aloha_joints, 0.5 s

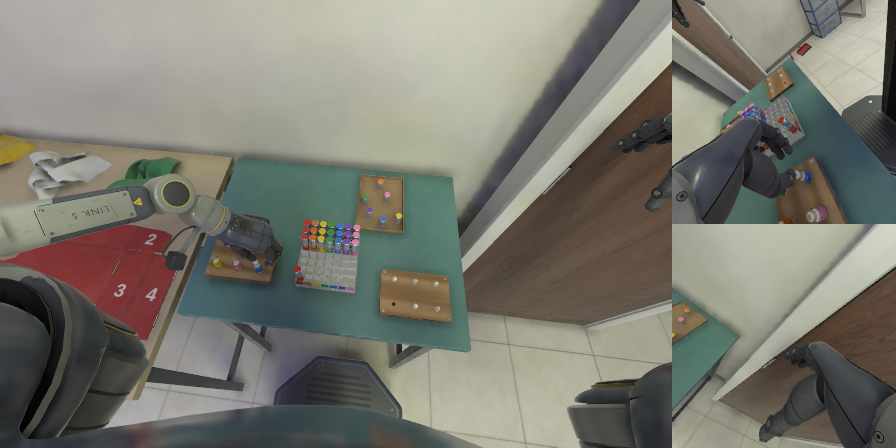R joints 82 74 -55 101 72 -90 8, 449 -421 1211, 0 0 -100, 100 0 0, 96, tips 15 -12 123, 21 106 124, 4 106 125, -13 107 122, -28 104 102. L joints 72 82 -121 104 -68 43 107, 346 207 956, 0 2 -100, -7 100 2, 20, tips 14 -29 123, 24 -64 125, 6 -64 125, -10 -41 66, -21 -39 59. Torso joints 709. Base. Head 7 59. Camera 96 6 1555, 51 6 -86, 12 -99 0
[1.260, 1.434, -2.115, 1.815, -1.180, 0.758, 1.873, 0.21, 0.014, -0.029, 0.123, 0.024, -0.064, 0.125, 0.006, -0.064, 0.125, -0.010, -0.041, 0.066, -0.021, -0.039, 0.059, 1.428, 1.297, -0.963, 1.755, 1.261, -1.564, 0.140, 1.00, 0.015, -0.012, 0.123, 0.021, 0.106, 0.124, 0.004, 0.106, 0.125, -0.013, 0.107, 0.122, -0.028, 0.104, 0.102, 0.709, 0.000, 0.000, 0.000, 0.118, 1.028]

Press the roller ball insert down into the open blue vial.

[1.271, 1.426, -2.110, 1.812, -1.166, 0.764, 1.853, 0.24, 0.016, -0.028, 0.125, 0.024, -0.066, 0.125, 0.006, -0.066, 0.125, -0.010, -0.041, 0.065, -0.021, -0.039, 0.059, 1.428, 1.300, -0.960, 1.755, 1.265, -1.567, 0.141, 1.00, 0.015, -0.012, 0.123, 0.021, 0.106, 0.124, 0.004, 0.106, 0.125, -0.013, 0.107, 0.122, -0.028, 0.104, 0.102, 0.709, 0.000, 0.000, 0.000, 0.117, 1.027]
